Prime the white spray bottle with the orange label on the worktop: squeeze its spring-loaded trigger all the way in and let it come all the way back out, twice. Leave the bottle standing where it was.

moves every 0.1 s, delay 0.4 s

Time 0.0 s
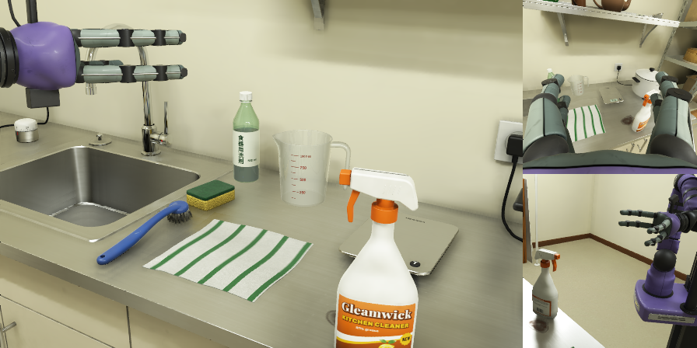C520 R466527421577507564564490424126t518426647i518574647m482574647r482426647e429496303

hold
R504501498498500501500t500506500i500494500m500494500r500506500
R511503495495499502500t500511500i500489500m500489500r500511500
R521505491490498503500t500505501i500492502m500492502r500508502
R529507488486497504500t500516503i500475504m500475504r500525504
R535508485485496505500t500500499i500498499m500498499r500502499
R538510484485495506500t500498498
R541511484484495506500t500496499i500505498m500505498r500495498
R542512484484495505500t500516501i500478500m500478500r500522500
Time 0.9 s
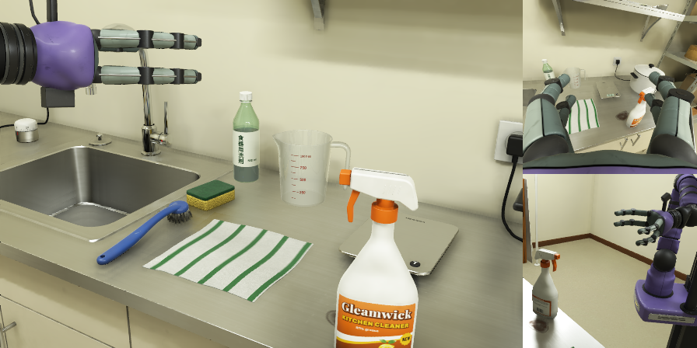C520 R473529418575517564566484427113t518435648i518564648m482564648r482436648e429497299

R541513485485494505500t500501499i500503499m500503499r500497499e517501496
R541513485485494505500t500496499
R542515486485493506500
R542516487485493506500
R542517488485493505500
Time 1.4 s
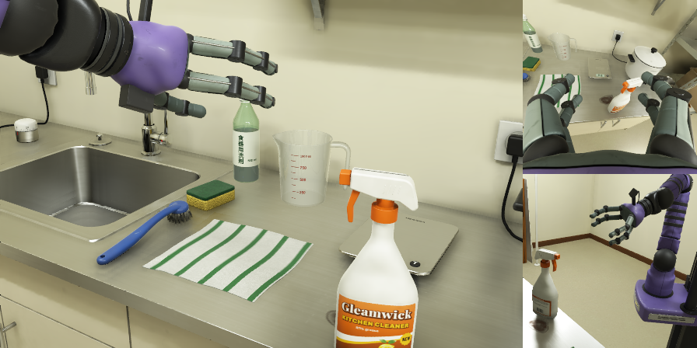C520 R494536410566543562575472440087t518446648i518549648m482549648r482451648e431498292

R541519489485492506500
R537520492486492506500
R532519496488492505500e527502521
R525517500489493505500e529504517
R518515502491494504500e531507512
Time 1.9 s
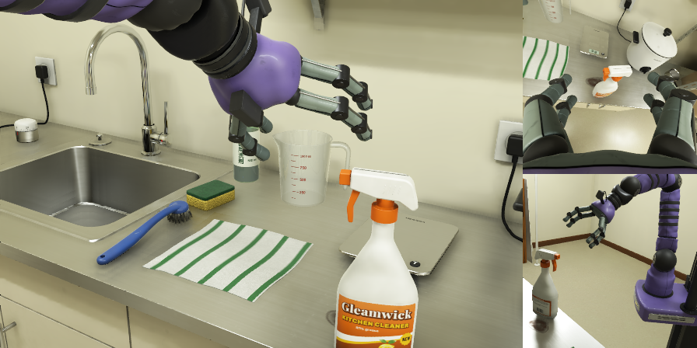C520 R517545403552566555585467459109t518437647i518562646m482562646r482438646e444499294

R512512503494496503500e527507506
R505507502e514504503
R501502501499500500500
hold
hold
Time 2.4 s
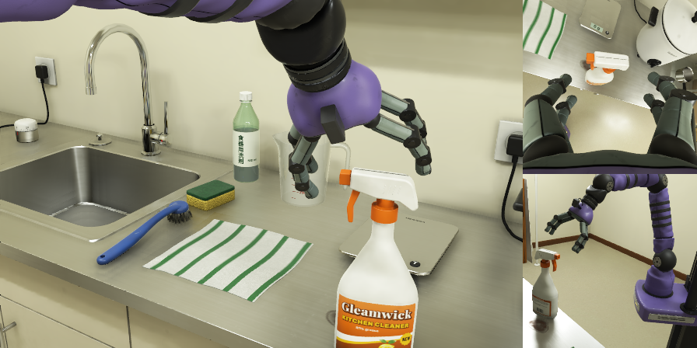C520 R531555402538580546592469478109t518437647i518563646m482563646r482437646e459500304

R501504502
R503509505e510504501
R506515509e519507501
R508520511e523509503
R509522512e523510505
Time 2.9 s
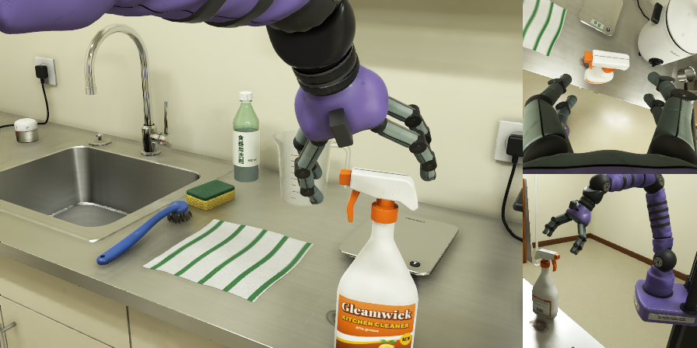C520 R532556403537581545593469479109t518437647i518563646m482563646r482437646e463501304

R509521511
R508518509
R506514508
R504510506
R502507504
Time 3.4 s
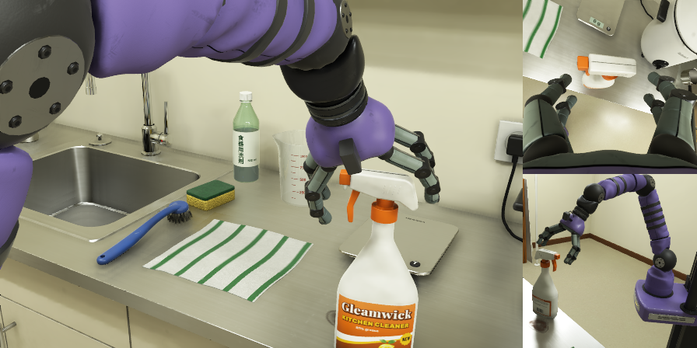C520 R536566408537581545593469479109t518437647i518563646m482563646r482437646e473505306

R502504502
R501501501
hold
hold
Rt500504500i500497500m500497500r500503500
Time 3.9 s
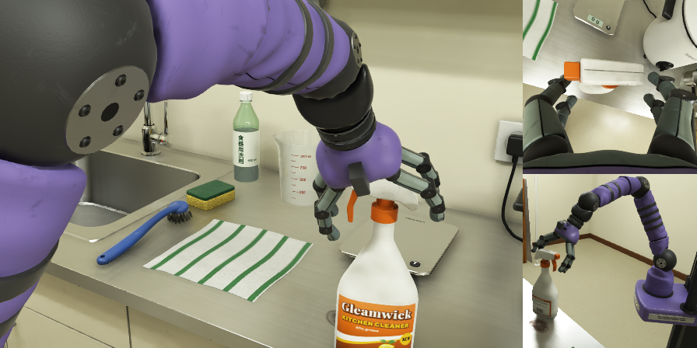C520 R538573411537581545593469479109t518437647i518563646m482563646r482437646e478508310

Rt500509500i500491500m500491500r500509500
Rt500512499i500488500m500488500r500513500
Ri500487500m500487500r500513500
Rt500505500i500487500m500487500r500512500
Rt500497500i500487500m500487500r500512500
Rt500492500i500501500m500488500r500512500
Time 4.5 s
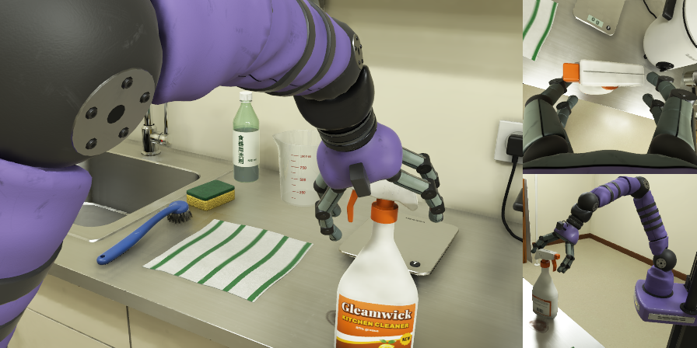C520 R539573412537581545593469479101t518442647i518559646m482559646r482441646e479508310

R499500500i500502500m500488500r500512500
Rm500488500r500512500
Rt500506500i500497500m500499500r500501500
Rt500522500i500477499m500485496r500516496
Rt500535497i500457493m500468488r500532488
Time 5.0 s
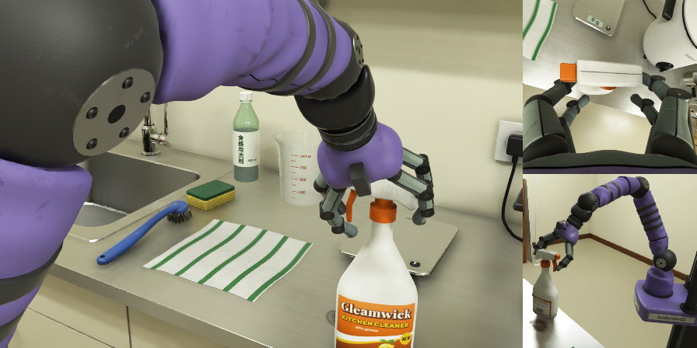C520 R539572412537581545593469479086t518445646i518547646m482539646r482461646e479508310

Rt500539492i500446484m500458480r500541480
Rm500472486r500527486
Rt501541488i500445479m500479489r500521490
hold
Rr500521489
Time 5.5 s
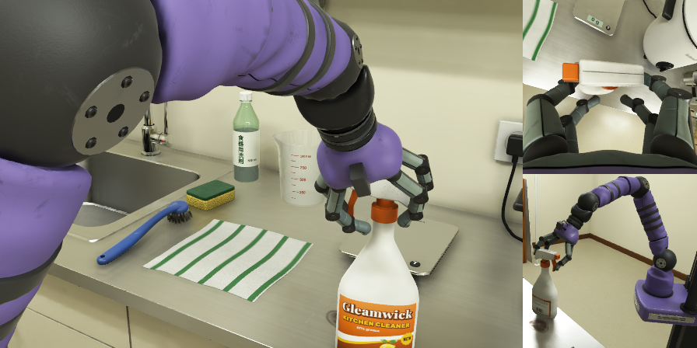C520 R539573412537581545593469479079t518452647i518547647m482517642r482483642e479508310

Rt500540488
hold
hold
hold
R500498499
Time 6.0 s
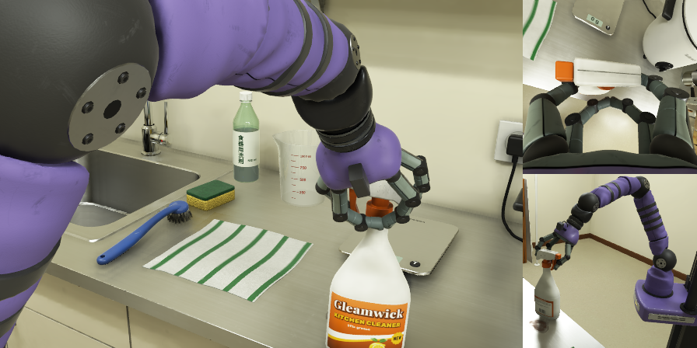C520 R539573412538581545593468479070t519456647i518542646m482505639r482495639e478508310

hold
hold
hold
Rt500521496i500470494m500488494r500511494
Rt500501500i500500501m500499500r500501500
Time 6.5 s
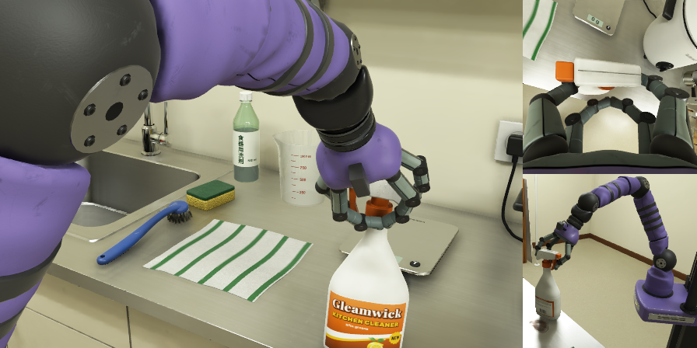C520 R538573412537581545593469479070t518457646i518542646m482505639r482495639e479508310

Rt500499500i500501500m500501500r500499500
Rt500500501i500501500m500501500r500499500
Rt500503500m500501499r500499499
R499499500t500502500i500497500m500502500r500498500
Rt500496500i500502500m500516504r500484504
Rt500489500i500509500m500531506r500469506
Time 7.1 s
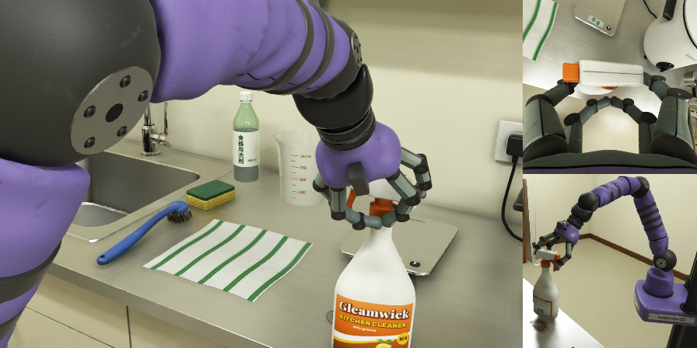C520 R538572412537581545593469479083t519450646i518549647m482507640r482493640e479508310

Rt500483500i500516500m500541506r500459506
Rt500490500m500533503r500467503
Rt500498500i500504500m500520500r500480500
Rt500504500i500497500
Rt500515500i500494500m500492500r500508500
